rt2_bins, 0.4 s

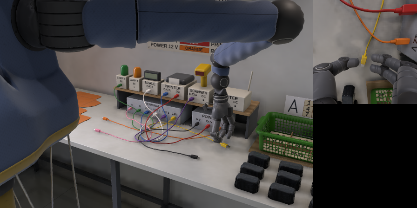R 708 -501 30, -1 -12 -99, 97 -23 2, 27, tips 0 -25 159, 15 24 160, -15 24 160. Base. Camera -550 -763 662, 85 39 -35, 42 -91 0

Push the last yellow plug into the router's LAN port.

0 128 128 125 127 128 129 210 128 128 128 128 128 128 128 128 128 128 128 128
